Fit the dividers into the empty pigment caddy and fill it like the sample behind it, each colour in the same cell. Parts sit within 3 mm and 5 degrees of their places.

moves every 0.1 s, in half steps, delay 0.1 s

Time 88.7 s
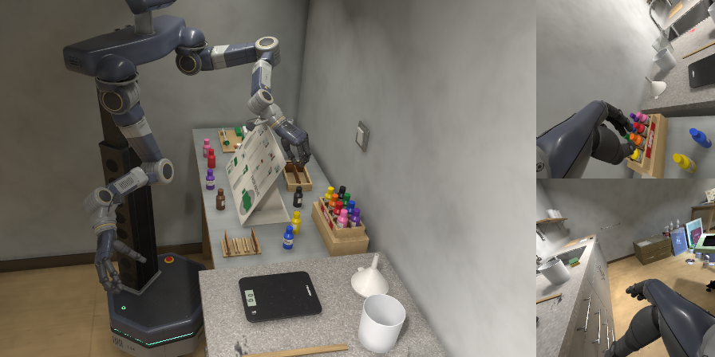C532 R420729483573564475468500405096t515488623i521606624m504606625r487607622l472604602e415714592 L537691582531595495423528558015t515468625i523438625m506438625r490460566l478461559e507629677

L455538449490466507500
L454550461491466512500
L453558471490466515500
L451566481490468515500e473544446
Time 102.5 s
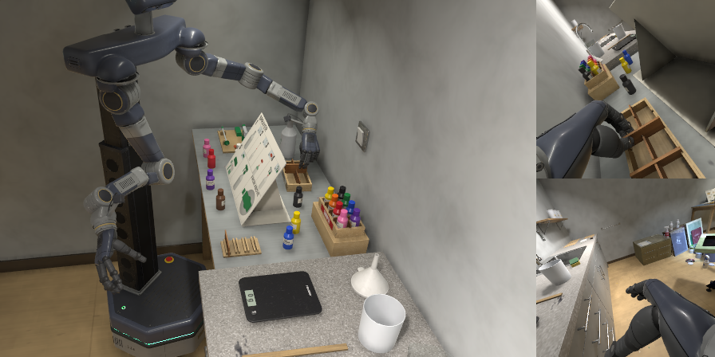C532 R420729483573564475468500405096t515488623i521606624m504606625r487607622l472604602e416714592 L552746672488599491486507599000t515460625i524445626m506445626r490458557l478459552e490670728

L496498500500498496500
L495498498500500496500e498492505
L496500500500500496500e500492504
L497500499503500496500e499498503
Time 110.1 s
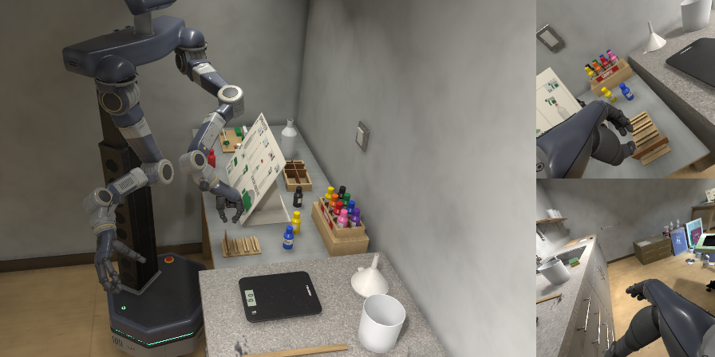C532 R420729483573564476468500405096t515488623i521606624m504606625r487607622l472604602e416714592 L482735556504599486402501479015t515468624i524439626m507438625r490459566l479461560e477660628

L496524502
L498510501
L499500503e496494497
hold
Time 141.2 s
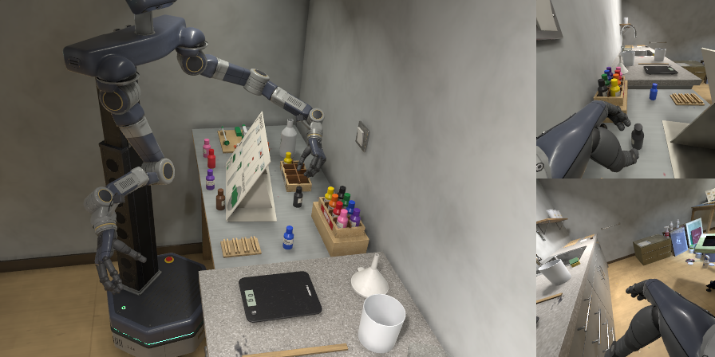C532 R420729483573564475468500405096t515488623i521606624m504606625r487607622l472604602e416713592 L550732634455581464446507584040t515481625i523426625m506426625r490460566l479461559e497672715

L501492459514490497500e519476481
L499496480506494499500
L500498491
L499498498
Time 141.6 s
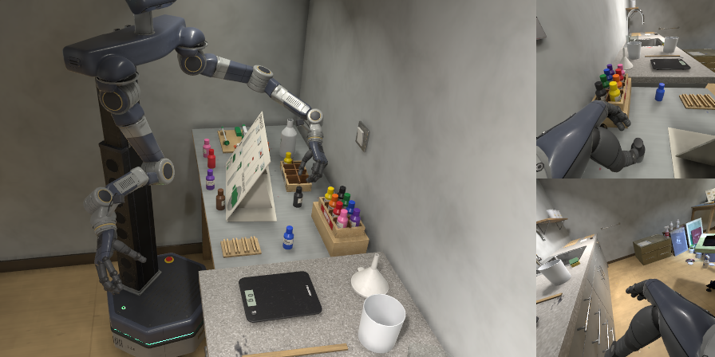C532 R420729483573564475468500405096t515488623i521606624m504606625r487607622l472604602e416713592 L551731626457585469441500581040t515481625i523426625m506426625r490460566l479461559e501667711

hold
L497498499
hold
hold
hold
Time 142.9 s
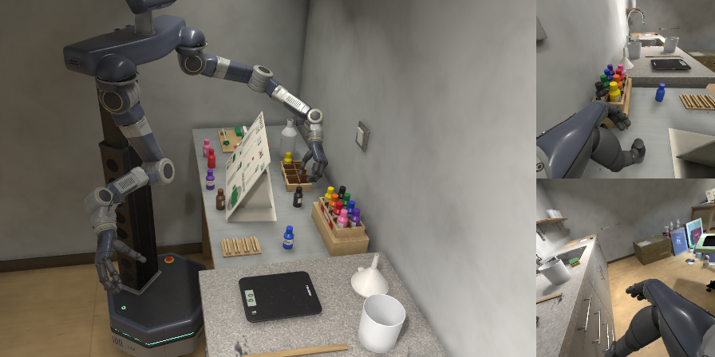C532 R420729483573564475468500405096t515488623i521606624m504606625r487607622l472604602e416713592 L551731626457585468441500581040t515481625i523426625m506426625r490460566l479461559e501667711

L482538487510512485500t500497500i500501500m500501500r500500501l500501500
L480542488509512486500t500493499i500504500m500503500r500500499l500500499
L482542492505508493500t500502500i500502500m500502500r500500501l500500501
L486534494503504496500t500496500r500500499e500512487
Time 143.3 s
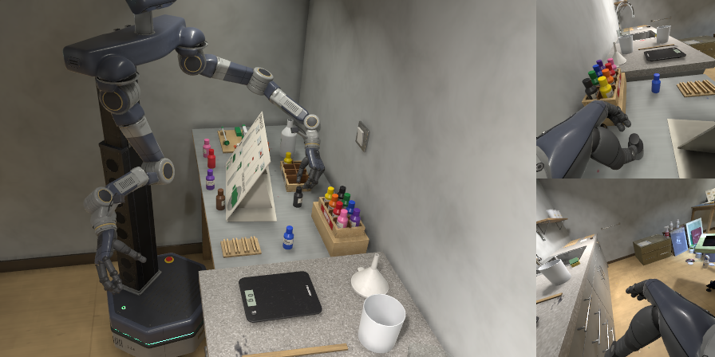C532 R420729483573564475468500405096t515488623i521606624m504606625r487607622l472604602e416713592 L548738624462590477448500586033t515475624i523428625m506428625r490460566l479461559e501669708

L491518496t500503500r500500501
hold
hold
Lt500496500i500504500m500504500
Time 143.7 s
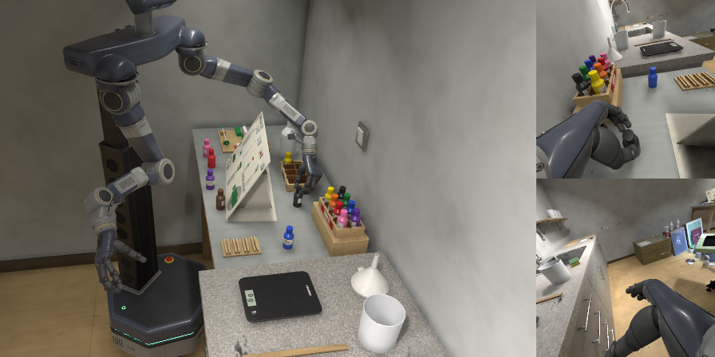C532 R420729483573564475468500405096t515488623i521606624m504606625r487607622l472604602e416714592 L546743623463591479450500586031t515475624i523429625m506429625r490460566l479461560e501671707

Lt500496500
Li500505500m500505500
Lt500496500i500505500m500505500
Li500505500m500505500
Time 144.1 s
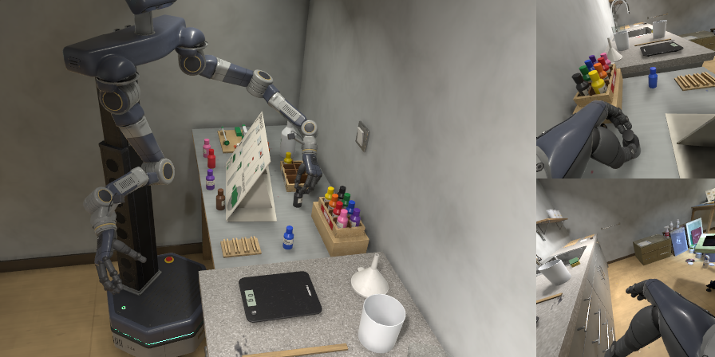C532 R420729483573564475468500405096t515488623i521606624m504606625r487607622l472604602e416713592 L546743623463591479450500586024t515473624i523433625m506433625r490460566l479461560e501671707

Lt500497500i500505500m500505500
Lt500501500i501500500m500505500
Lt500498500i500501500m500501500
L496500502t500492498i499503499m500502499r500500498l500500499
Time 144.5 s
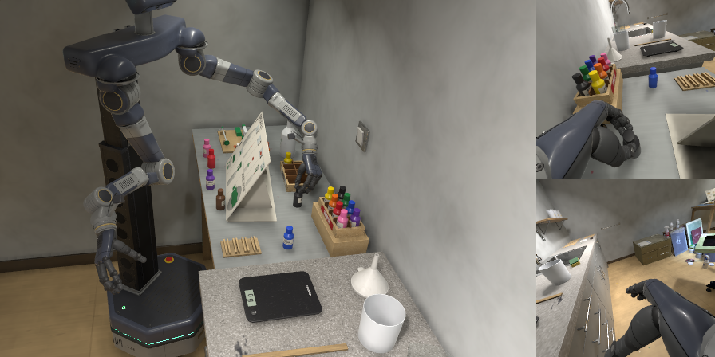C532 R420729483573564475468500405096t515488623i521606624m504606625r487607622l472604602e416713592 L547743623463591479450500586018t515471624i524437626m506438626r490460566l479461560e501671707

Lt501486496i499506498m500503497r500500497l501500497
Lt501490497i499505498m500504498
Li499506498m500505498r500500497
Lt501491498r500500497l501500497
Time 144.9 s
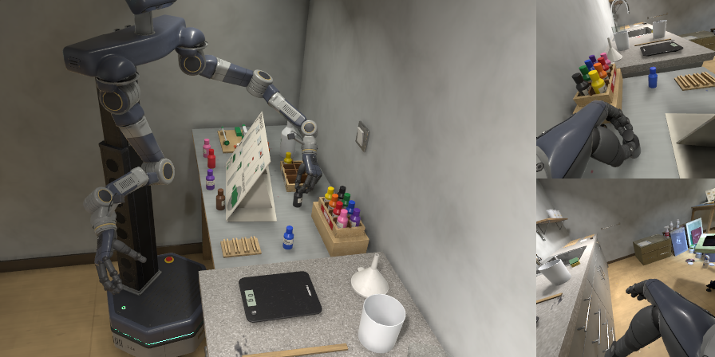C532 R420729483573564475468500405096t515488623i521606624m504606625r487607622l472604602e416713592 L546743623463591479450500586016t515469624i524438625m506438625r490460564l479461557e501671707

hold
Lt501490498r500500497
L498496501t501489497r500500497l500500498
L498480501m500505498l500500498
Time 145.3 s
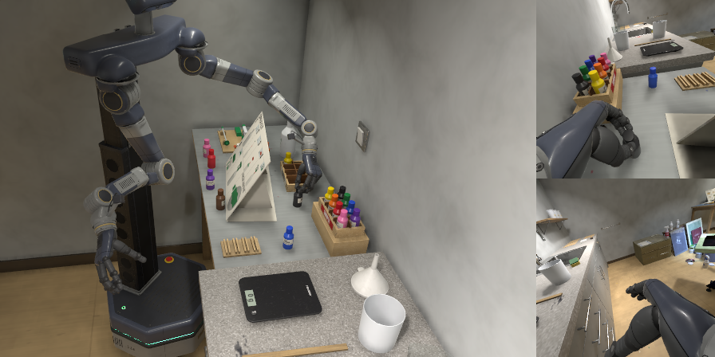C532 R420729483573564475468500405096t515488623i521606624m504606625r487607622l472604602e416713592 L546743623463591479450500586016t515469624i523438625m506438625r490460561l480461555e501671707

L497462504500498500500i499506499r500499497l500500498
L498450522502496499500t501489497l500499498
L496446543501492497500t501488497i499507498m500506498
L498446569501488497500t501487496i499508497r499499499e483458570
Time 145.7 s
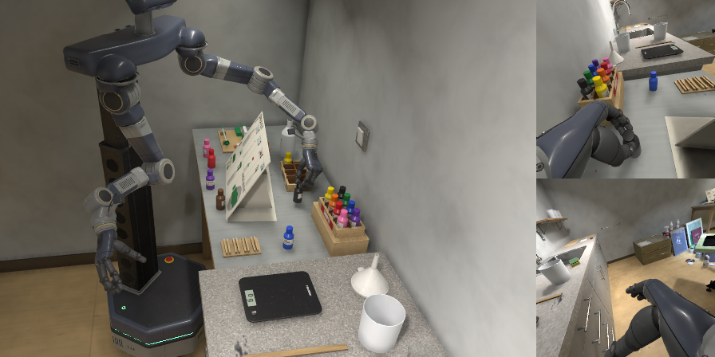C532 R420729483573564476468500405096t515488623i521606624m504606625r487607622l472604602e416714592 L546737625464591479448499586016t515469624i523438626m506438625r491460557l479460552e501667711

L499452587501486497500m499507497r499499499l500499499e476460574
L500464598499488498500t501486496i499507498r499498499e465476574
L500478602497492499500e458494566
L503488603496494502500e457504555
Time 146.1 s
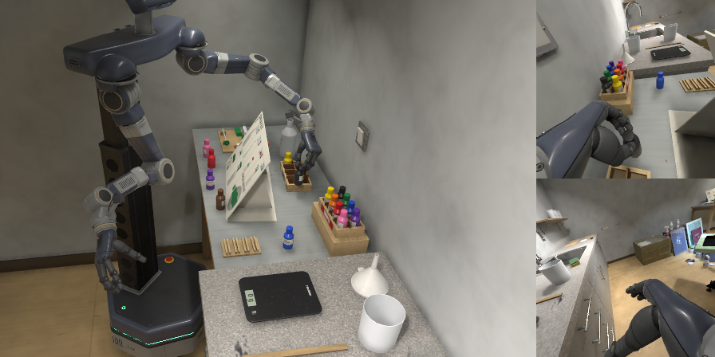C532 R420729483573564475468500405096t515488623i521606624m504606625r487607622l472604602e416713592 L547727642468592476440501580015t515469624i524438625m506439625r490458556l478459551e495659728

L503492603498496501500e459506547
L504492605498496501500e461504541
L506490604e463504533
L505492602500498500500e471500527
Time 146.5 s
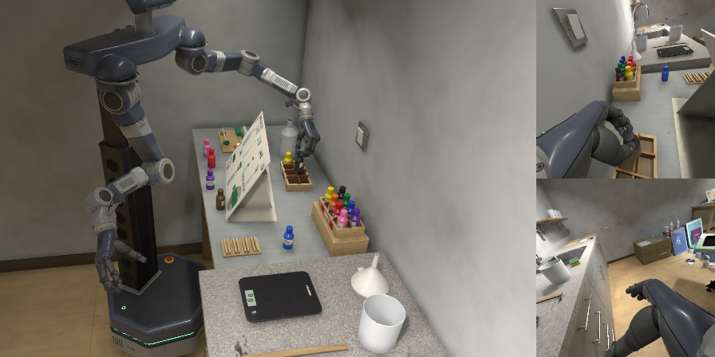C532 R420729483573564476468500405096t515488623i521606624m504606625r487607622l472604602e416714592 L548725665469591473437502578015t515469624i524438625m506439625r490458556l478459551e485660739

L502496597500498500500e476498522
L502500580
L502506558500498500500
L498516530
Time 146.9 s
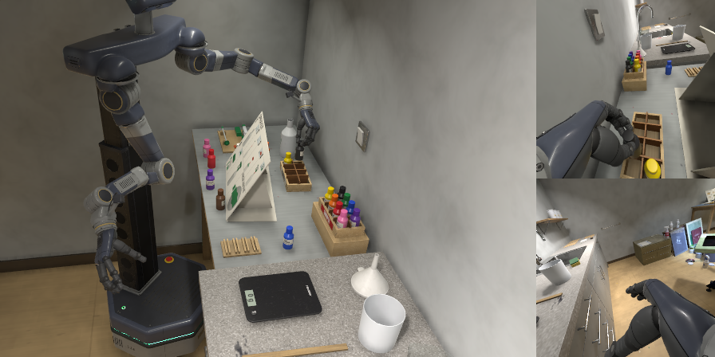C532 R420729483573564475468500405096t515488623i521606624m504606625r487607622l472604602e416713592 L549724686470591472436503577015t515469624i524438625m506439625r490458556l478459551e479660745

L498520510
L497514499
L497508499
hold
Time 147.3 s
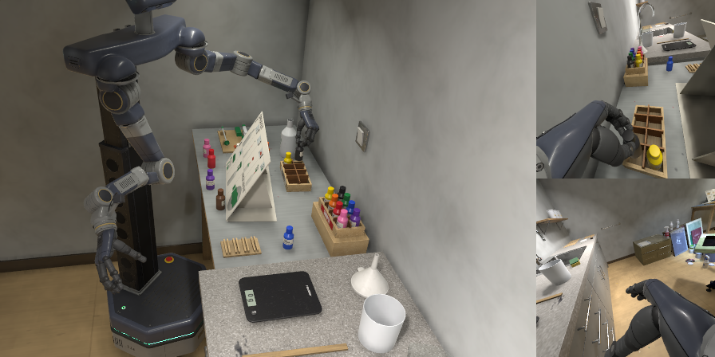C532 R420729483573564475468500405096t515488623i521606624m504606625r487607622l472604602e416713592 L549728690470591472436502576015t515469624i524438625m506439625r490458556l478459551e478663744

L497500499
hold
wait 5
L499496498
hold
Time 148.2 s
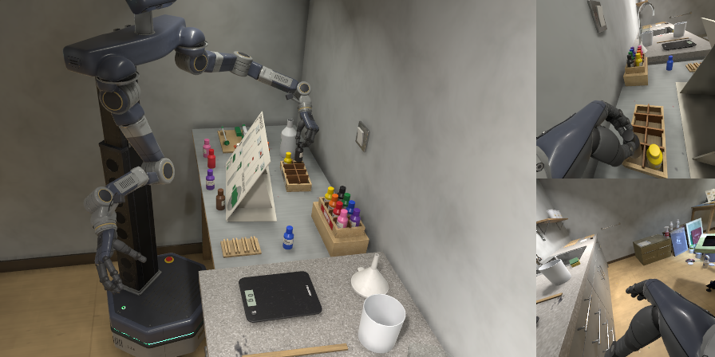C532 R420729483573564475468500405096t515488623i521606624m504606625r487607622l472604602e416713592 L549729690470591472436502576015t515469624i524438625m506439625r490458556l478459551e478663744

hold
hold
L496506500502500499500
L495514503504500500500
L495520503
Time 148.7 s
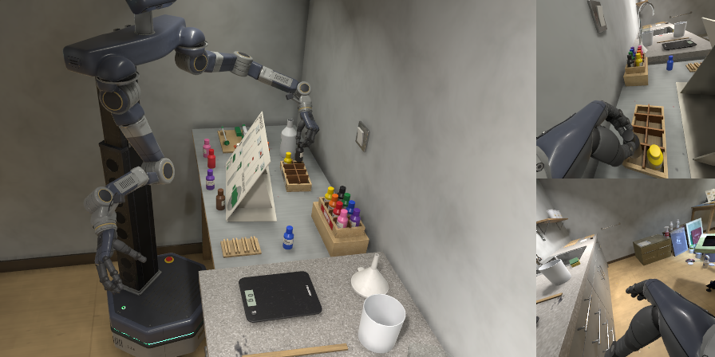C532 R420729483573564475468500405096t515488623i521606624m504606625r487607622l472604602e416713592 L550729690470591472436502576015t515469624i524438625m506439625r490458556l478459551e478663744

L498526501
L497536499e505518488
L497542499e506520486
L497536499e509516486
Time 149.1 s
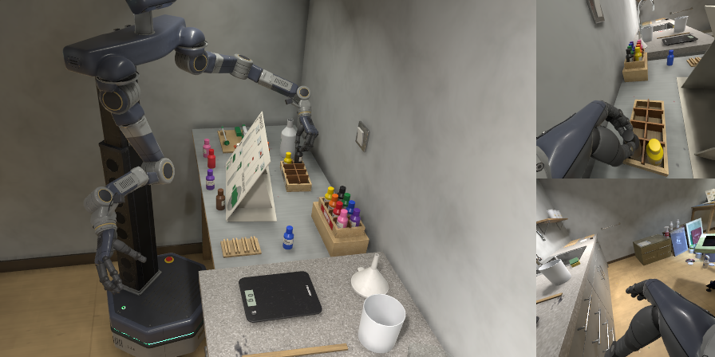C532 R420729483573564475468500405096t515488623i521606624m504606625r487607622l472604602e416713592 L549736690470592474436501576015t515469624i524438625m506439625r490458556l478459551e479666742

L497524499t502490497i499506498m500504498
L497512499t501497499i500502499m500501499
Lt500501500i500499500m500499500
Lt500502500i500498500m500498500
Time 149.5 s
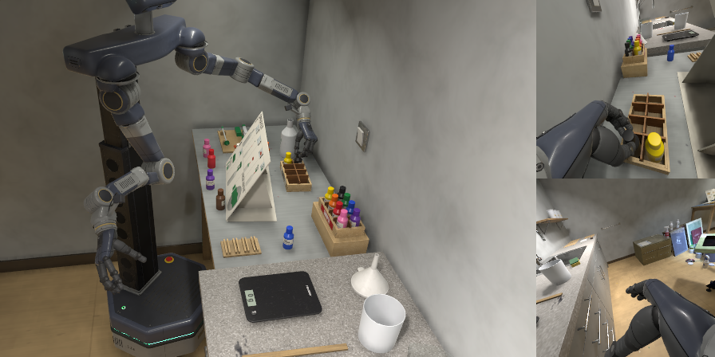C532 R420729483573564475468500405096t515488623i521606624m504606625r487607622l472604602e416713592 L549742690470592474436501576016t515469624i524438625m506439625r490458556l478459551e480669740

Lt500503500i500497500m500496500
Lt500504500i500496500m500495500
Lt500505500i500494500m500493500r500500503l500500503
Lr500501504l500501503
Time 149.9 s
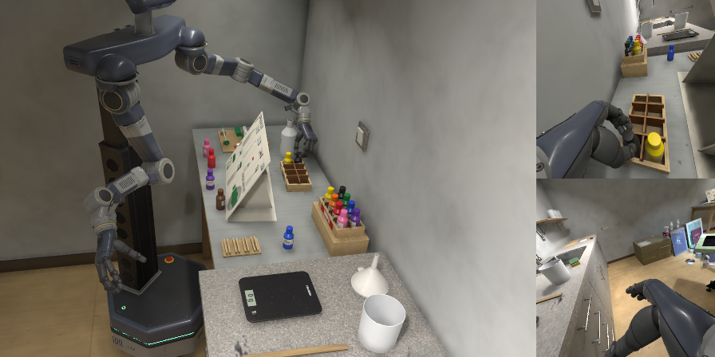C532 R420729483573564475468500405096t515488623i521606624m504606625r487607622l472604602e416713592 L549742690470592474436501576023t515473624i524435625m506435625r490458556l478459551e480669740

Lr500502507l501502506
Lm501499501r500501504l500501504
Lr500500504l500500503
Lr500500502l500500502
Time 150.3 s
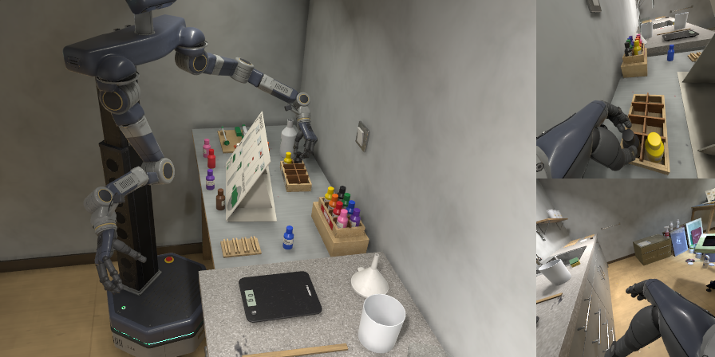C532 R420729483573564475468500405096t515488623i521606624m504606625r487607622l472604602e416713592 L549742690470592474436501576031t515476624i524430625m506430625r490459562l479461556e480669740

Lr500500502l501501502
Lr500500502l501501502
Lr500500502
L498494501
L497476499r500501501
L498456496t500504500i500496500m500496500
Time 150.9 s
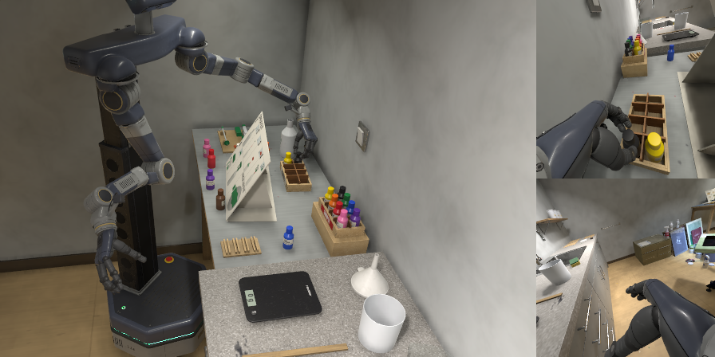C532 R420729483573564475468500405096t515488623i521606624m504606625r487607622l472604602e416713592 L549742690470592474436501576031t515476624i524430625m507430626r490459566l479461559e480669741

L499442485506500494500
L499438469516502491500t500504500e504448516
L498438446523504488500e520426507
L499440430530504484500
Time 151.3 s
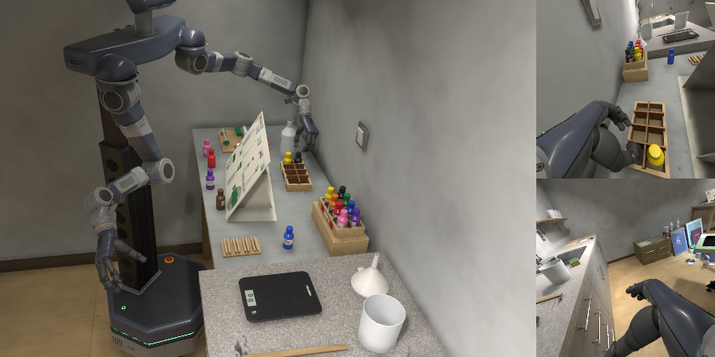C532 R420729483573564475468500405096t515488623i521606624m504606625r487607622l472604602e416713592 L550732688472593477436500577038t515479624i524426625m507426626r490460566l479461559e479662744

L498444424533504482500
L498448424533504482500
L498450420532504483500e552396440
L498452412529502482500e553400422
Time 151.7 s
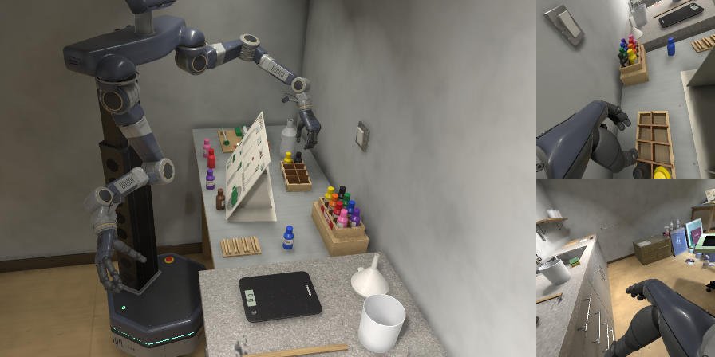C532 R420729483573564475468500405096t515488623i521606624m504606625r487607622l472604602e416713592 L550719672485599503438488577040t515481624i524426625m507426626r490460566l479461559e487641740

L496458404523498483500e548438420
L494462396517494484500e543482427
L492468393507490487500
L492474393499486489500
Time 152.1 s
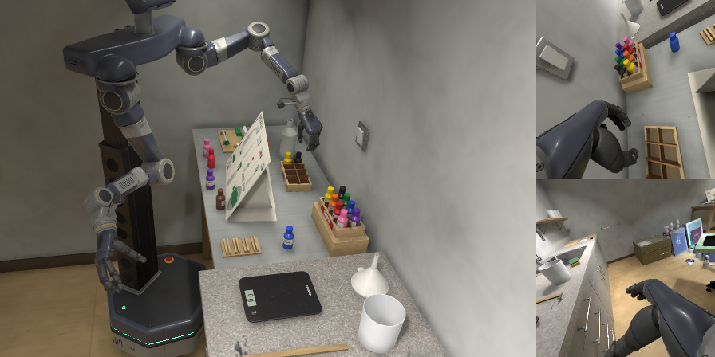C532 R420729483573564475468500405096t515488623i521606624m504606625r487607622l472604602e416714592 L551710652497598521435482574040t515481624i524426625m507426626r490460566l479461559e498627724

L491482394490482490500
L489486395484480491500e525498428
L487490396480480493500e520502432
L487494396477480494500e519512433
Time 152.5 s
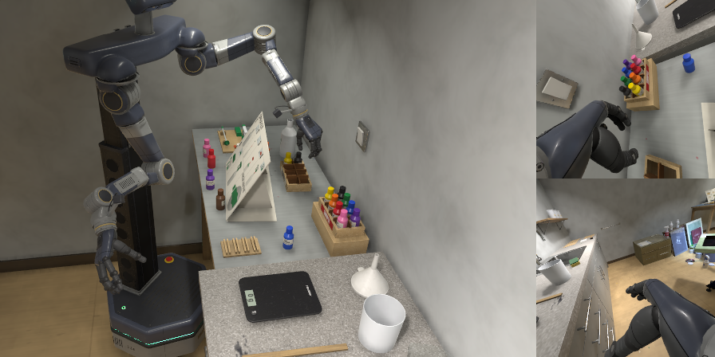C532 R420729483573564475468500405096t515488623i521606624m504606625r487607622l472604602e416714592 L549706628502599515426491566040t515481624i524426625m507426626r490460566l479461559e504625708

L486498398472478495500e516524441
L486500403469478494500e513528441
L487502407468476495500e511532444
L486504410469476496500e508540448
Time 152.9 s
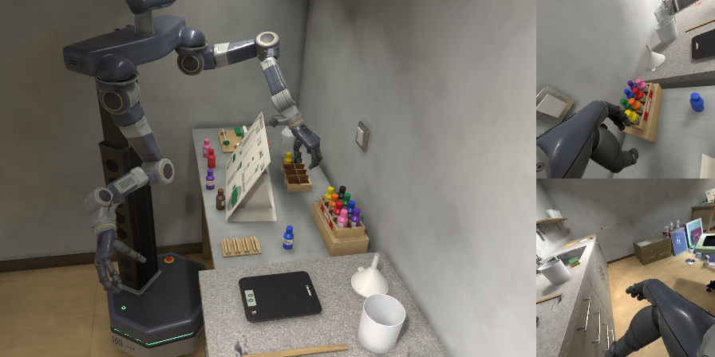C532 R420729483573564475468500405096t515488623i521606624m504606625r487607622l472604602e416713592 L547705605505600497416506554040t515481624i524426625m507426626r490460566l479461559e507629695

L486504415469476496500e506548444
L485506417470476495500e502548444
L483510423470474495500e499550439
L482512428471474497500e493550436
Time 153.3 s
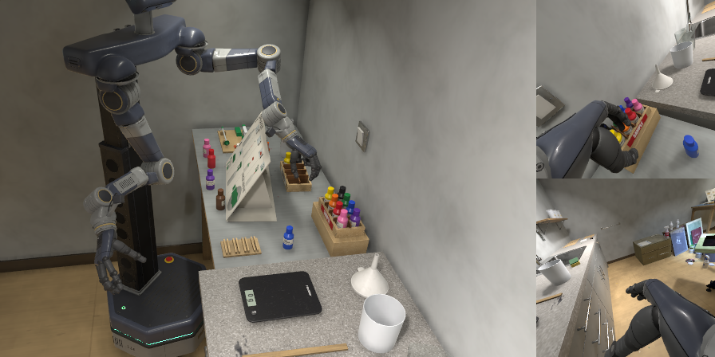C532 R420729483573564475468500405096t515488623i521606624m504606625r487607622l472604602e416713592 L544706585510596476408519535040t515481624i524426625m507426626r490460566l479461559e509638682

L482512433472472499500e488548436
L483518439475472500500e483552434
L482520446475470500500e478546434
L481522456476470502500
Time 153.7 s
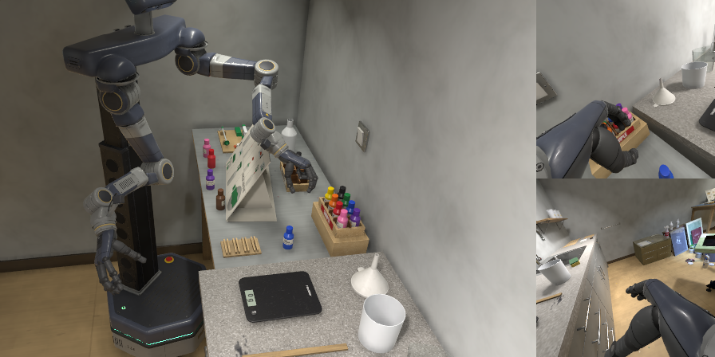C532 R420729483573564476468500405096t515488623i521606624m504606625r487607622l472604602e416714592 L541710569518590460404524511040t515481624i524426625m507426626r490460566l479461559e506649669

L479526468480468504500
L480530479480468506500
L478534493481468508500
L479536507485466510500
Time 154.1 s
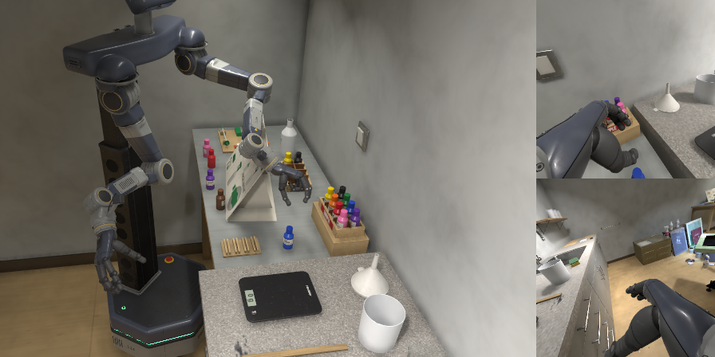C532 R420729483573564476468500405096t515488623i521606624m504606625r487607622l472604602e416713592 L538714561525584452403522488040t515481624i524426625m507426626r490460566l479461559e501658657

L478538514489466513500e478526471
L478540519489466513500e478524476
L479540520489468513500e480526479
L480536518491470512500
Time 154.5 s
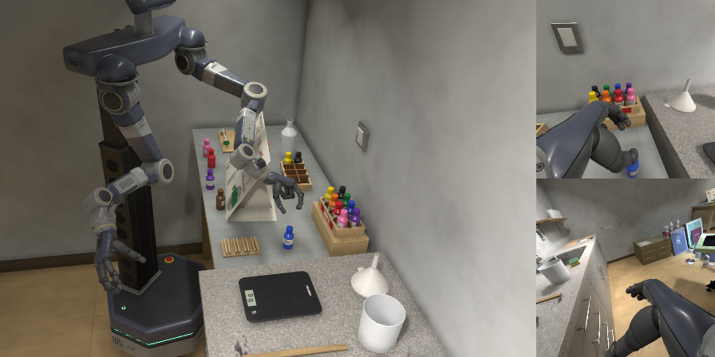C532 R420729483573564476468500405096t515488623i521606624m504606625r487607622l472604602e416713592 L533724562531581450409510459040t515481624i524426625m507426626r490460566l479461559e496664651

L485528515493478508500
L490516510494486506500
L495506507497492504500
L497502504
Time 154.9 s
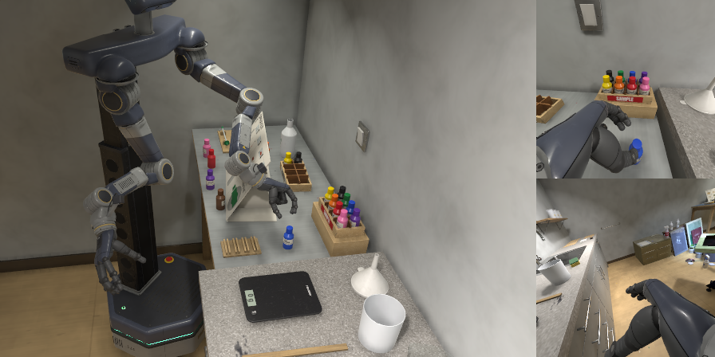C532 R420729483573564476468500405096t515488623i521606624m504606625r487607622l472604602e416714592 L530730565535580451417501444040t515481624i524426625m507426626r490460566l479461559e493669649

hold
hold
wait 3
L501498506
hold
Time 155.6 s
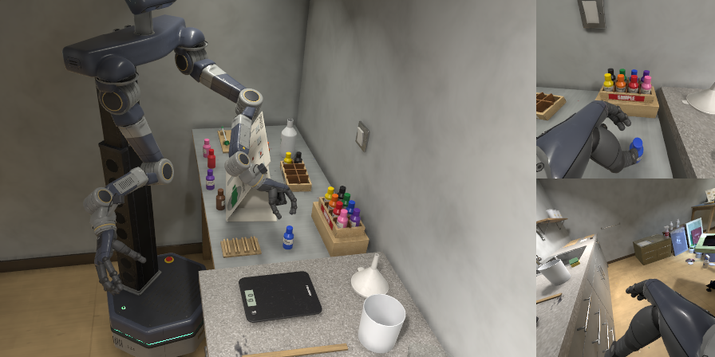C532 R420729483573564476468500405096t515488623i521606624m504606625r487607622l472604602e416714592 L530731565535580451418500442040t515481624i524426625m507426626r490460566l479461559e492669648

hold
hold
L505516497t500498500i500501500m500502499
L511534492t501493500i499503500m500504499r500500499l500500499
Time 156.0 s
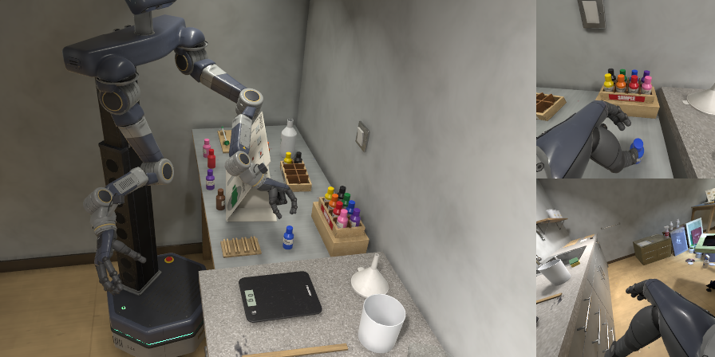C532 R420729483573564476468500405096t515488623i521606624m504606625r487607622l472604602e416714592 L531731565535580451418500443040t515481624i524426625m507426626r490460566l479461559e493669649

L513544486497500499500t500498500i500501500m500501500l500499500
L513542486t500494499i500503499m500503499l500500499
L510536490t499500500i500502500m500501500r500500501l500500501
L507528492t500496500i500503500m500502500r500499500l501500500
